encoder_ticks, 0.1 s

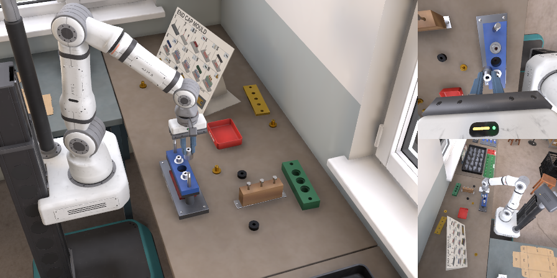R joints 25 -1 130 1 52 64, 371 -143 898, 0 1 -100, -100 -1 0, 18. Torso joints 353. Base. Camera 69 -1370 2015, 22 73 -65, 96 -29 0
2331,2038,3523,2054,2635,2778,18,353,0,0,2048

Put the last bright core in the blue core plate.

2368,2021,3558,2048,2617,2745,1,353,0,0,2048
